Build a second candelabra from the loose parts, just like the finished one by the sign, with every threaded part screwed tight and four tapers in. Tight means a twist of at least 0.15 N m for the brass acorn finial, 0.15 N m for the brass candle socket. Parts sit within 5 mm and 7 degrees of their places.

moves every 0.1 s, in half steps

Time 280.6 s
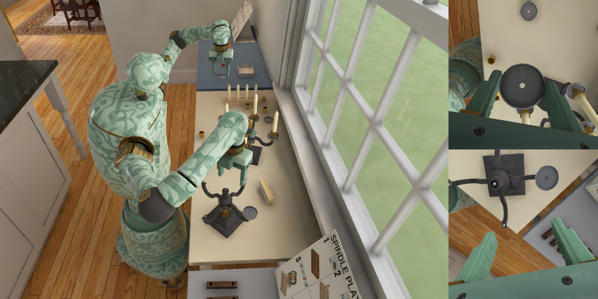C543 R507678400499600500586501448069e459652359 L498677570500600500599500487054e444649613

B486443500
B486444500
B486445500
B486447500
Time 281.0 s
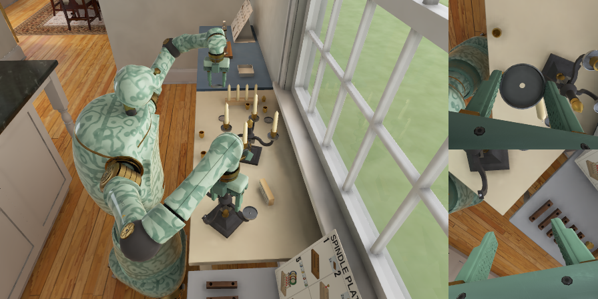C543 R502678376499600500586501448069e455652335 L493677546500600500599500487054e439649589

B487448500
B488450500
B488452500
B488456500
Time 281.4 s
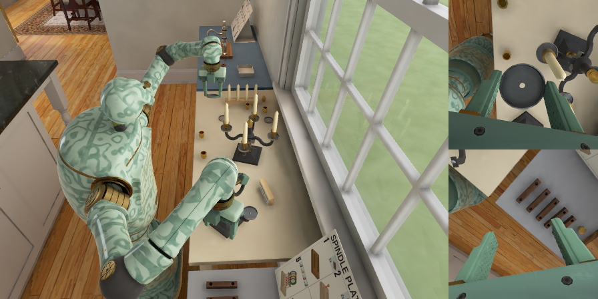C543 R498678355499600500586501448069e451652313 L489677525500600500599500487054e435649567

B489459500
B491463500
B492467500
B493471500
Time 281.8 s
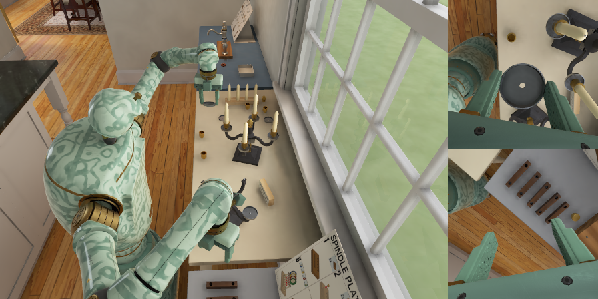C543 R495678339499600500586501448069e447652297 L486677509500600500599500487054e431649551

B494476500
B495481500
B496486500
B498491500
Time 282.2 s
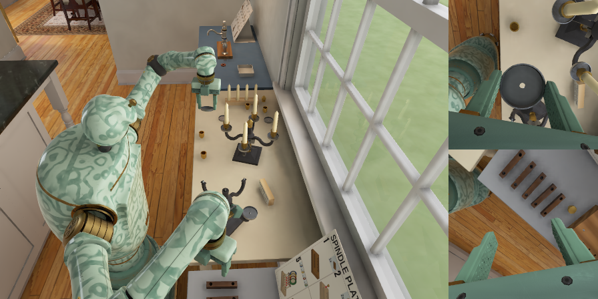C543 R493678332499600500586501448069e445652288 L484677502500600500599500487054e430649542

hold
hold
hold
hold
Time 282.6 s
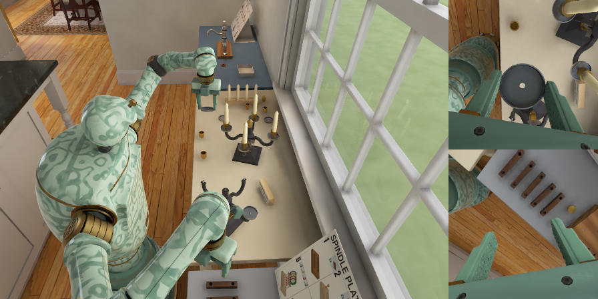C543 R493678332499600500586501448069e445652287 L484677502500600500599500487054e430649541

hold
hold
hold
L501504487
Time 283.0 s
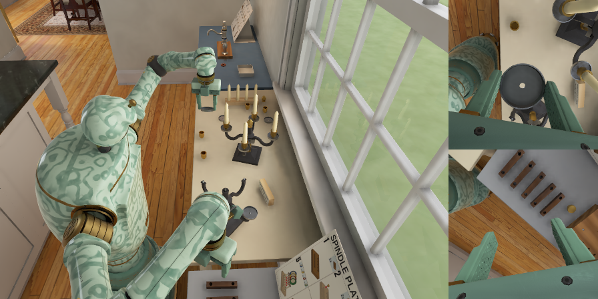C543 R493678332499600500586501448069e445652287 L485677501500600500599500487054e430649541

L501510470500502500500
L502518445501510498500
L505526425500520494500
L508532409501530492500
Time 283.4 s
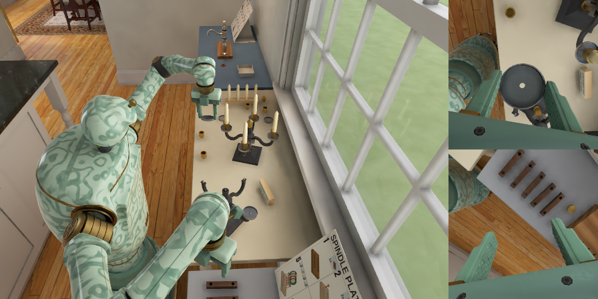C543 R493678332499600500586501448069e445652287 L486682489503600501597497477054e435649539

L509536400502538490500
L508536396502544488500
L508536396502548488500
L508536396505548487500
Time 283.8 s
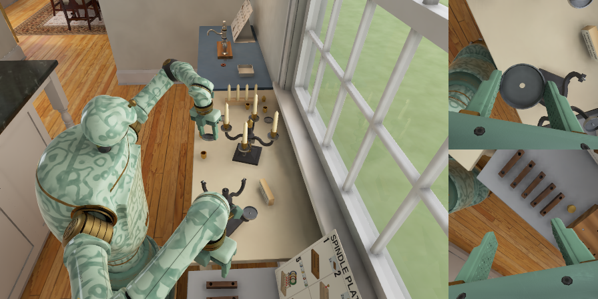C543 R493678332499600500586501448069e445652287 L487690467511599502584492447054e448648531

L510536397507548488500
L510536397509548488500
L510536397509550488500
L508538396509550488500
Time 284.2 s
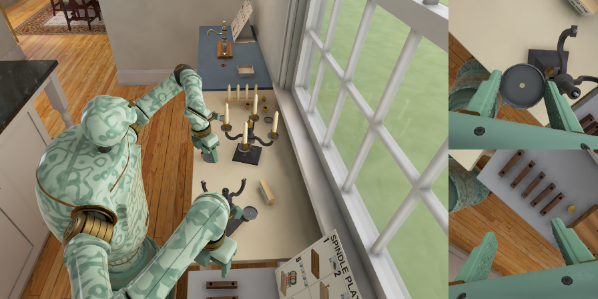C543 R493678332499600500586501448069e445652287 L489698445521598504559491420054e462647517

L508536396511548489500
L510536397513546488500
L511536395513546488500
L510536397513546488500
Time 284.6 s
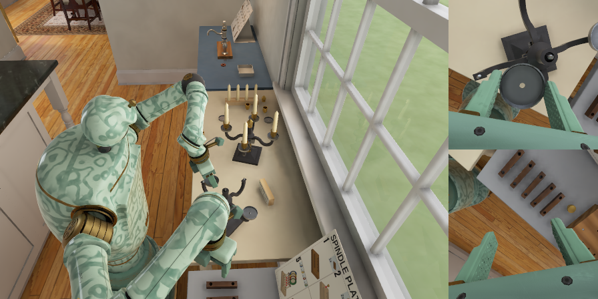C543 R493678331499600500586501448069e445652287 L491706423529595505529496404054e472646495

L509534399513542490500
L509532405512534492500
L508530413509526493500
L506522436504514495500
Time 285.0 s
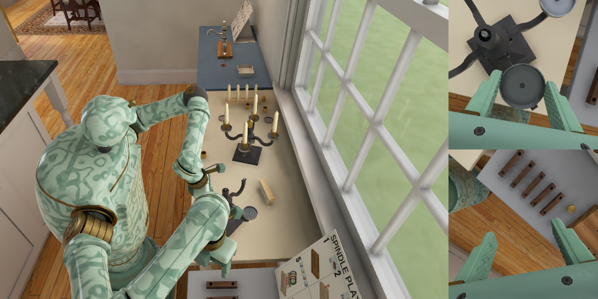C543 R493678331499600500586501448069e445652287 L493713404535593506507503400054e476647474

L503514458
L503506482499502497500
hold
hold
hold
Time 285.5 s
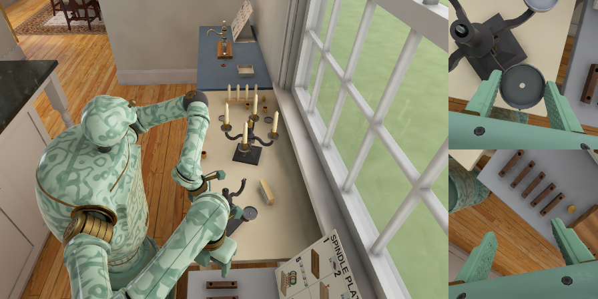C543 R493678331499600500586501448069e445652287 L493715400536593505506503400054e477648469

hold
L496500500
L494500500
L490502498
L490502498
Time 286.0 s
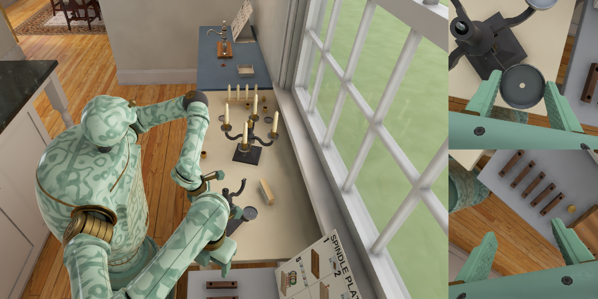C543 R493678331499600500586501448069e445652287 L492715400536593505506503400054e477648468

L487502499
L487502499
L488502498499500502500
L488504498
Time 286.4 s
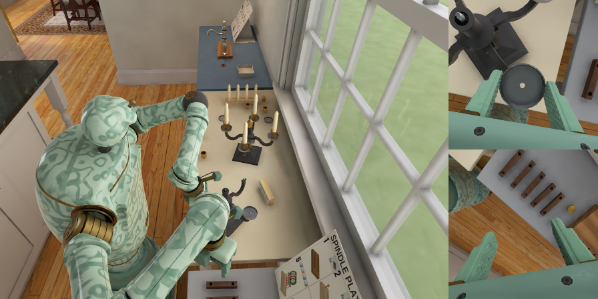C543 R493678331499600500586501448069e445652287 L490716399536593505506503400054e477648468

L488504498
L487502499
L487502499
L488502498
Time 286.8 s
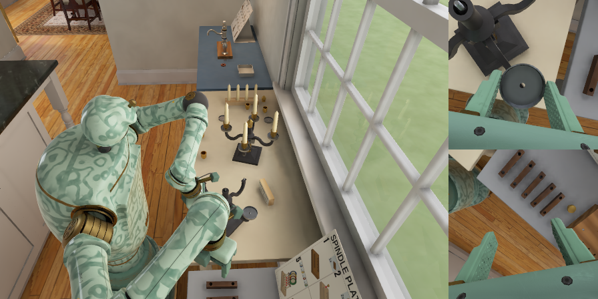C543 R493678331499600500586501448069e445652287 L488717399536593504506503400054e477649467

L490504498
L490504498
L489504500
L492506499
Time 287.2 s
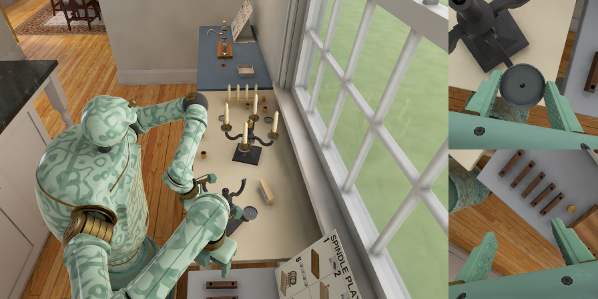C543 R493678331499600500586501448069e445652287 L486718399536593505506503400054e477649466

L496508500
L497508501
L497510501
L500510500
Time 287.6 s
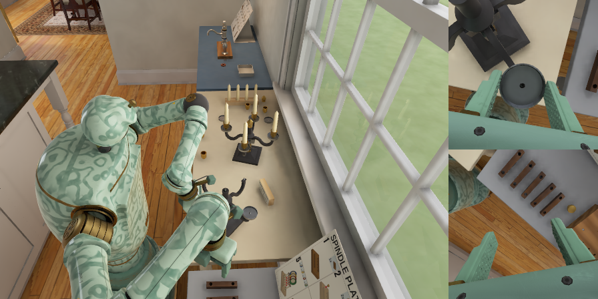C543 R493678331499600500586501448069e445652287 L485720399536593505506503400054e477650466

L500510500
L500510500
L497510501
L497510501e505512498
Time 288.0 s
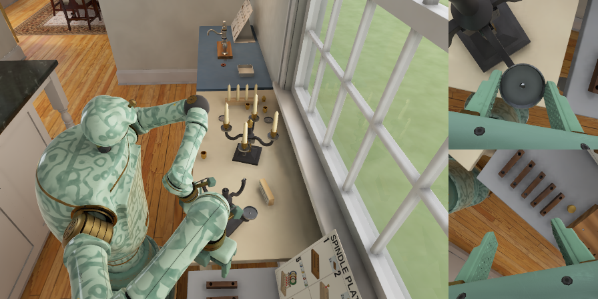C543 R493678331499600500586501448069e445652287 L485722399536593505506503400054e478651466

L500508500e504512501
L500506500
hold
L499504502
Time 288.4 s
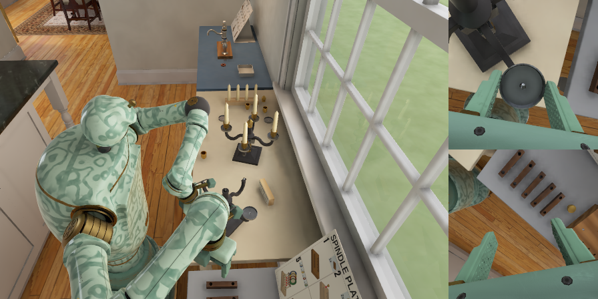C543 R493678331499600500586501448069e445652287 L485723399536593504506502400054e478653466

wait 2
L500498500
hold
L500500500
hold
L500498500
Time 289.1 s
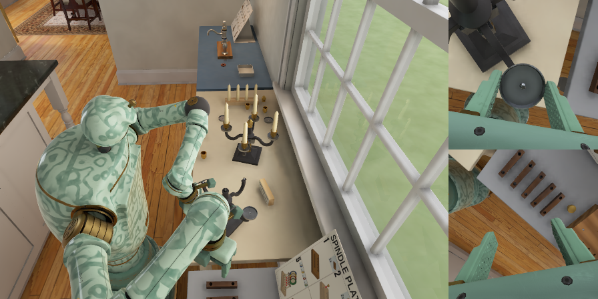C543 R493678331499600500586501448069e445652287 L485723399536593505506503400054e478653465

hold
hold
hold
hold
L498500499500500500516
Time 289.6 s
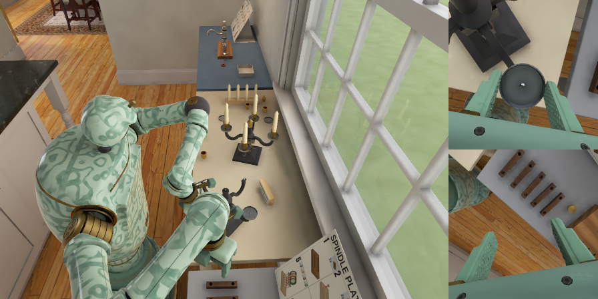C543 R493678331499600500586501448069e445652287 L485723399536593505506503400054e478653465

hold
hold
L499500502
L497496501
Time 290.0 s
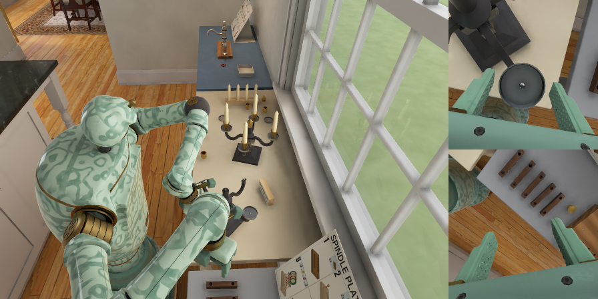C543 R493678331499600500586501448069e445652287 L485723399536593505506503400070e478653465

L493490502
L489474506
L487454516
L487448538497494501478
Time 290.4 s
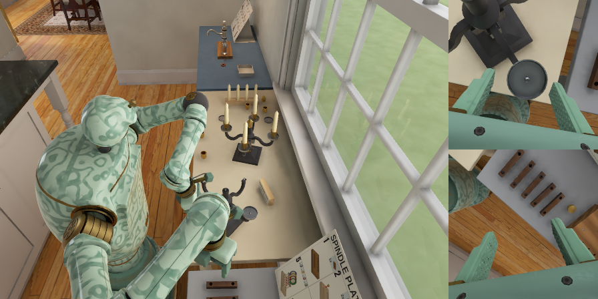C543 R493678331499600500586501448069e445652287 L483716401536593504506502400068e477649467

L490452565495488502500
L492466587492480505500
L493480602489470506500
L493490611488464508500e482516618
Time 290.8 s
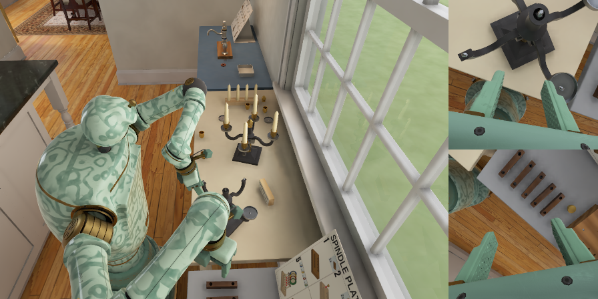C543 R493678332499600500586501448069e445652287 L482710420532595503523496403048e474646486

L493496613490462509500e475522621
L493498613489460511500
L493500613489458511500
L490502614490458509500
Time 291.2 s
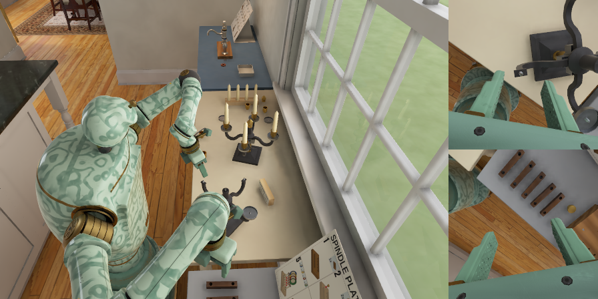C543 R493678331499600500586501448069e445653287 L480709444524597503550490414048e467651512

L492502615490460509500
L493500613492460510500
L493500613492458510500
L493502613494458510500
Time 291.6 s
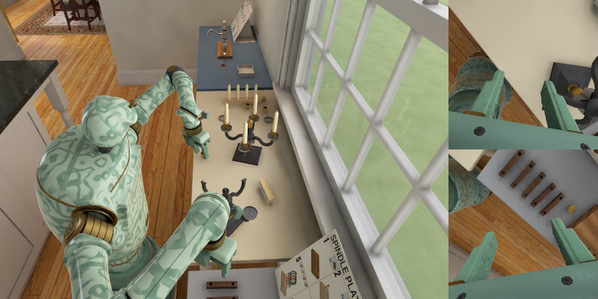C543 R493678332499600500586501448069e445653287 L479710468517598502574488433048e450657534

L493506613494458510500
L493510613496458511500
L493516613496458511500
L492526609496458509500
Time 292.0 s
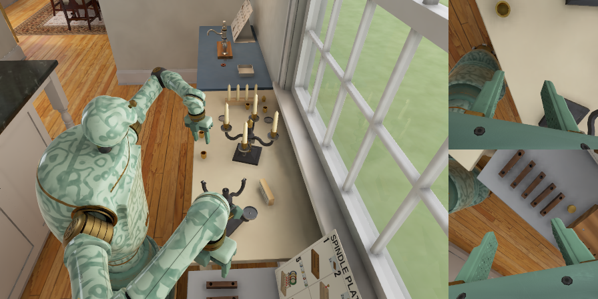C543 R493678332499600500586501448069e445653287 L478712491509600501591492459048e430665546

L492540604498458510500
L492556591498460510500
L495572575498462510500
L495584552501468509500
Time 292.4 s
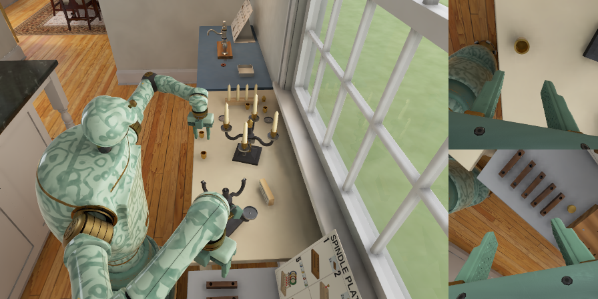C543 R493678332499600500586501448069e445653287 L477725509502600500599498486048e417674550

L497590531502476505500
L497580514501486503500
L498558506
L499532502500498500500
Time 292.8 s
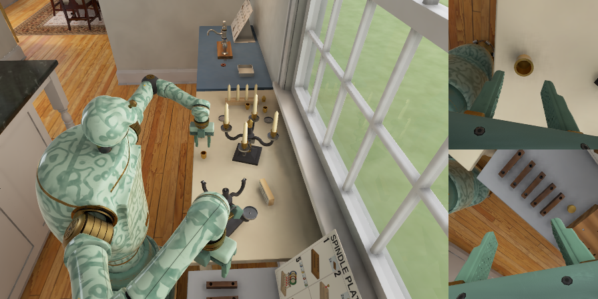C543 R493678332499600500586501448069e445653287 L477740511500600500600500495048e416677551

hold
hold
hold
L498510499
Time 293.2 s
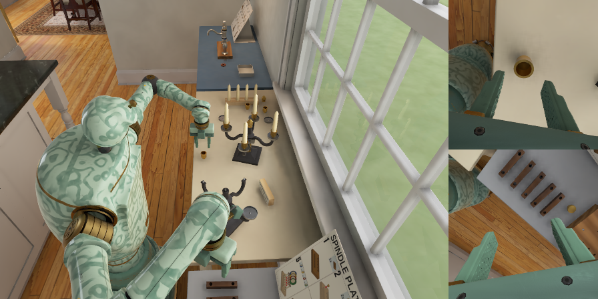C543 R493678332499600500586501448069e445652287 L477740511500600500600500495048e416677551

L498522499
L499538502
L499548502
L500550500
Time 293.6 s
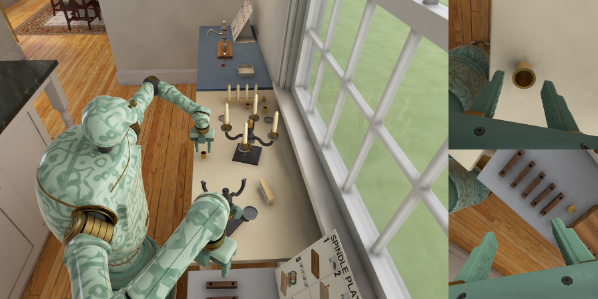C543 R493678332499600500586501448069e445652287 L477749511499600500600501495048e417679551

L498544499e511500498
L498532499
L500516500
hold
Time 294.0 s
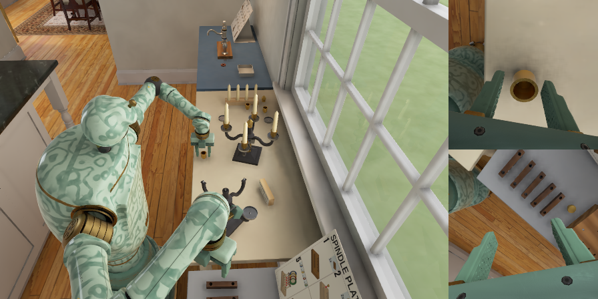C543 R493678332499600500586501448069e445652287 L477755511500600500600500495048e419679550

hold
hold
L500500500500500500460
L500500500500500500460
L498500499500500500460
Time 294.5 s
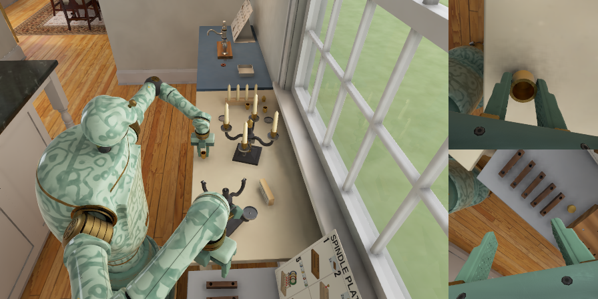C543 R493678332499600500586501448069e445652287 L477755511500600500600500495029e419679550

hold
L498494499
L500484500
L500464500
L500440500
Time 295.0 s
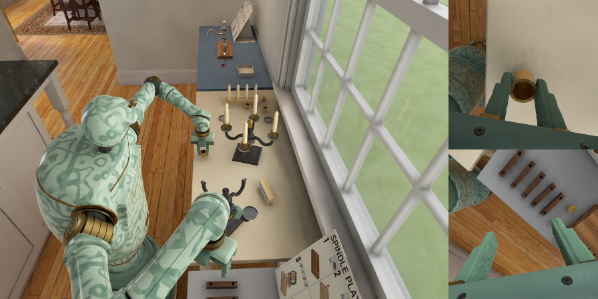C543 R493678332499600500586501448069e445652287 L477752511500600500600500495029e418678550

L500418500500494500500
L500402500500488500500
L499396491502478501500
L500394483502464501500
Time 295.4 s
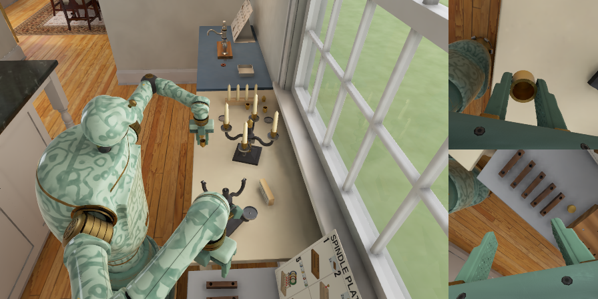C543 R493678332499600500586501448069e445652287 L477732511501600500600499504029e416676551

L502398467500452500500
L501408447500446500500
L503422426500442500500
L502436411500442500500e568456475
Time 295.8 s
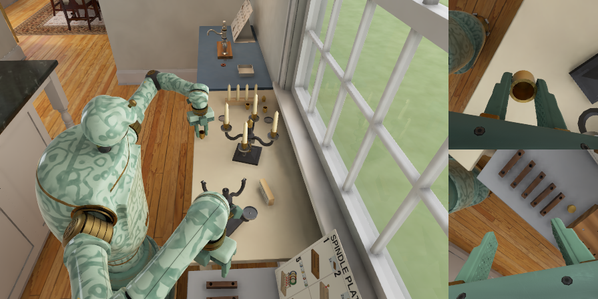C543 R493678332499600500586501448069e445652287 L477713500501600501591499541029e424670549

L502452400500442500500e576456469
L503468394500442500500
L505480388498444499500
L504488386499444497500
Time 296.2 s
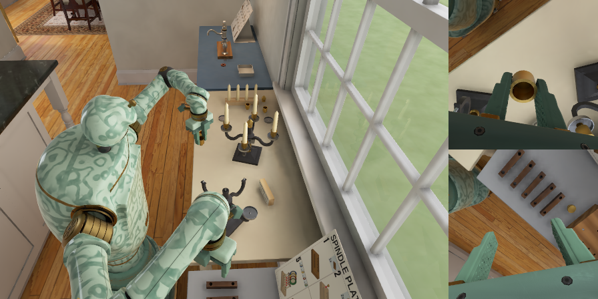C543 R493678332499600500586501448069e445652287 L478705479501600502566498575029e442662540

L504494386498442499500
L504498386498442499500
L504498386498442499500
L502500385499442497500
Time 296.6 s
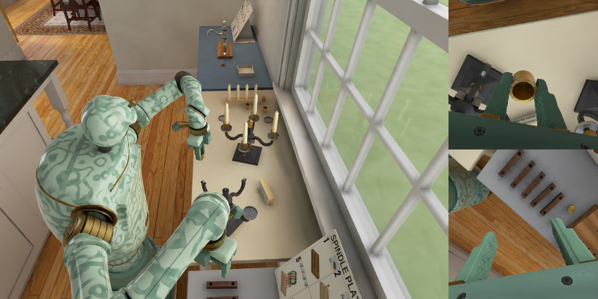C543 R493678332499600500586501448069e445652287 L478704455501600503530497595029e461660524

L502500385499442497500
L502500383497444497500
L504502384497444497500
L504504386499442497500
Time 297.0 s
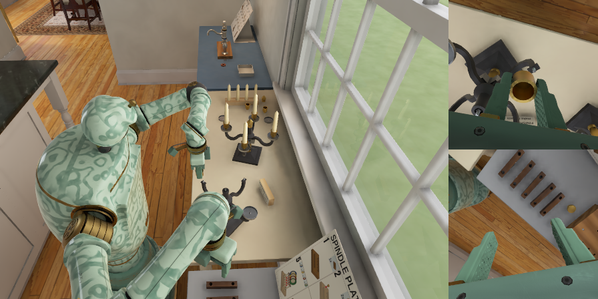C543 R493678332499600500586501448069e445652287 L479705430502600503488498599029e475660501

L504506386499444497500
L504508386497448497500
L503514392497456497500
L502524406498468499500
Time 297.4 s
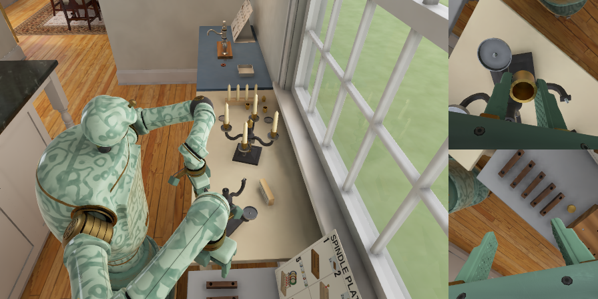C543 R493678331499600500586501448069e445652287 L479706407502600503452498588029e481662477

L502530428498480499500
L501528453
L500520477498496499500
L499508491
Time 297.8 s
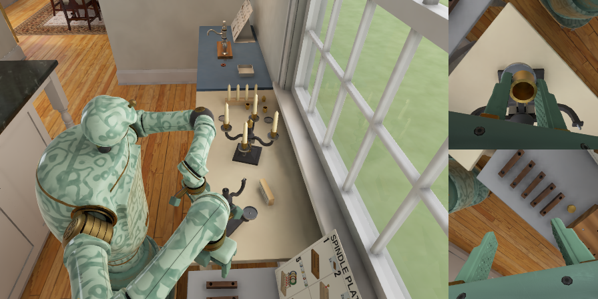C543 R493678331499600500586501448069e445652287 L479712396502600503444499583029e481666467

hold
hold
L500500500
L502500501
L503500503
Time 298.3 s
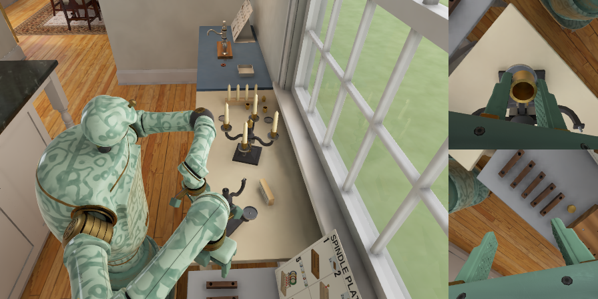C543 R493678331499600500586501448069e445652287 L480712395502600503444499583029e481666466

L505502504
L505502504
L507504505
L508504507
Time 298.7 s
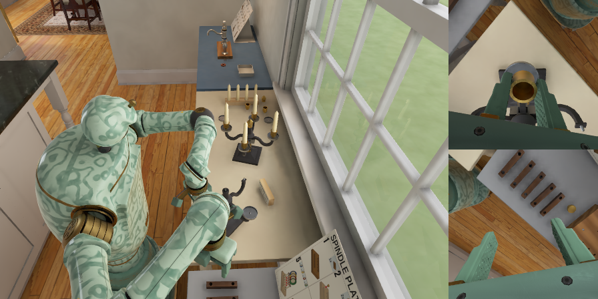C543 R493678331499600500586501448069e445652287 L481713396502600503444499583029e481666467

L508504507
L507504505
L507504505
L507504505
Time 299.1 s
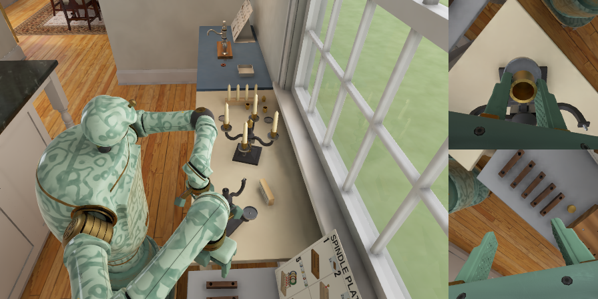C543 R493678331499600500586501448069e445652287 L483714398502600503444499583029e482667469

L505506504
L503508503
L501508503
L499508502
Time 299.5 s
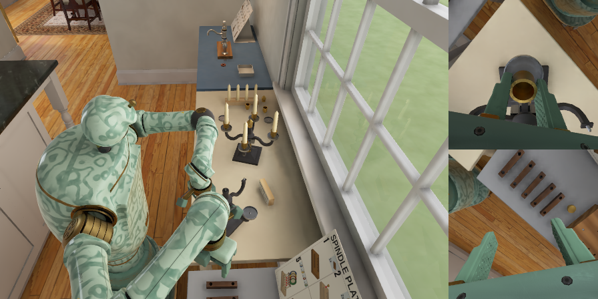C543 R493678331499600500586501448069e445652287 L484716398502600503444499583029e482668469

L497510501
L497510501
L500510500
L500510500
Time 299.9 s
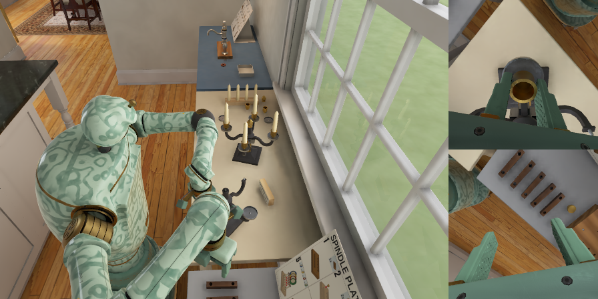C543 R493678331499600500586501448069e445652287 L484718398502600503444499583029e482670470

hold
L499506502
hold
hold
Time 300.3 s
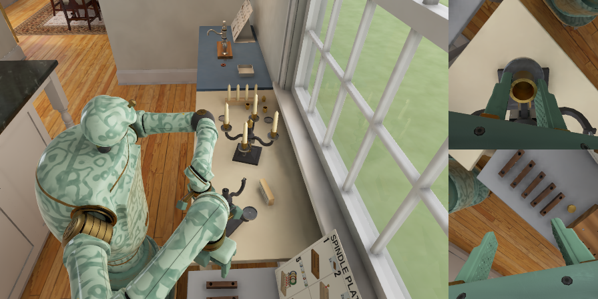C543 R493678331499600500586501448069e445652287 L483719398502600503444499583029e482670469

L501498503
hold
hold
hold
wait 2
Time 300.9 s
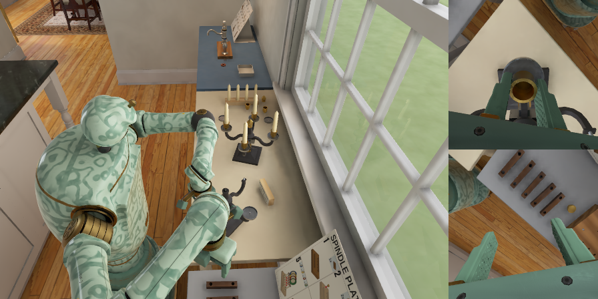C543 R493678331499600500586501448069e445652287 L484719398502600502444499583029e482670470

L502500501501546498500
L502500501502594501500
L502500501502614501500
L500500500502614501500
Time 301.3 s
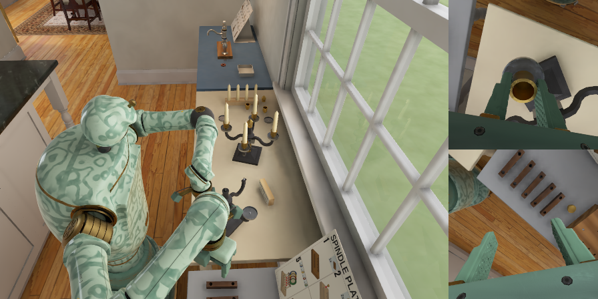C543 R493678331499600500586501448069e445652287 L484719398502600503494498600029e482666470

L500500500502614501500
L500500500501614503500
L500500500501614503500
L500500500501614503500e497488501
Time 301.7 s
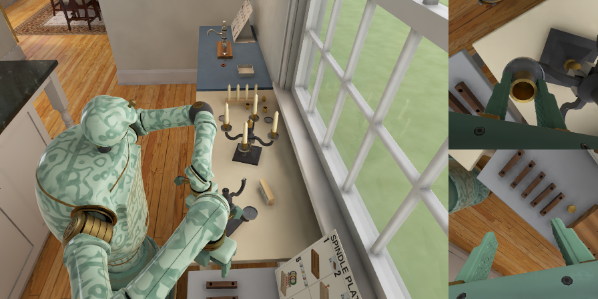C543 R493678332499600500586501448069e445652287 L484719398502600503571496571029e480660470

L500500500501614503500
L500500500501612503500
L500500500501612503500
L500500500501614503500
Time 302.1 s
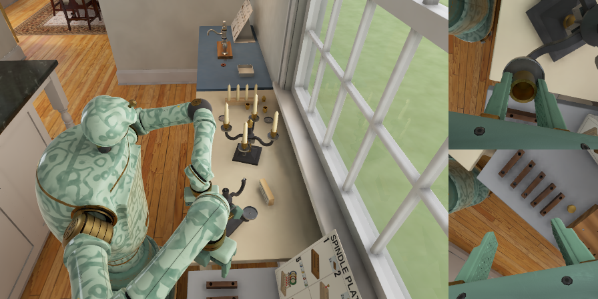C543 R493678331499600500586501448069e445652287 L484719398502600503600498495029e480657470

L500500500501614503500
L500500500503614503500
L500500500504612501500
L499498502502612501500
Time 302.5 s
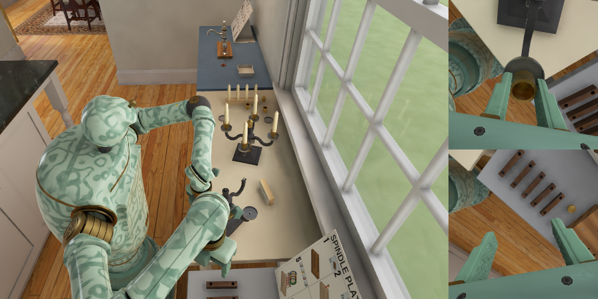C543 R493678331499600500586501448069e445652287 L484719398502600503563501422029e479654469

L499498502501614503500
L500498500501614503500
L500500500502614501500
L498500499502614501500
